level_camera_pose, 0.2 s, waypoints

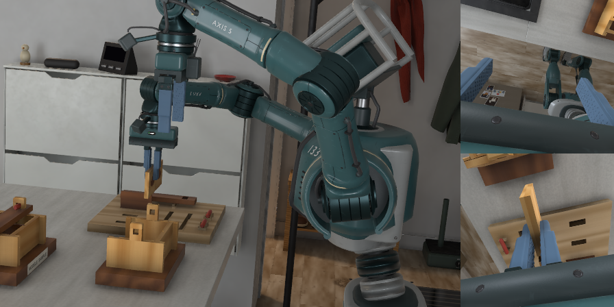R -160 455 1823, 0 100 1, -99 0 13, 9. L -88 233 1337, 0 100 0, 12 0 99, 110. Base. Camera 1545, 1 21 98, 100 -7 0
R460614706500600501401500513009 L478558584500600500512500599110 B500500500

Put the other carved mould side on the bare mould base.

R457611693500600501401499513000
